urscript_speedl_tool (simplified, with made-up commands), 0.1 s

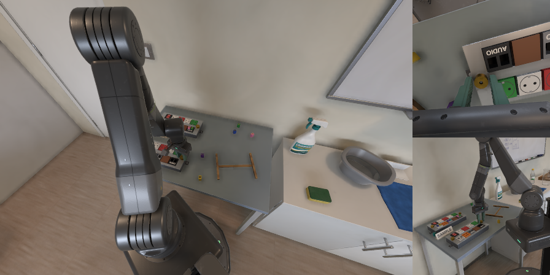R -129 680 440, 0 100 0, -88 0 47, 29. Base. Head -43 50. Camera 737, 0 76 64, 100 0 0

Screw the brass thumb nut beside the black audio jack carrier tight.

speedl(in_tool([0.000, 0.000, 0.000, -0.01, 0.00, -2.07]), a=5)
rq_move(187)
set_base([0.000, 0.000, 0.00])
set_head([0.00, 0.00])
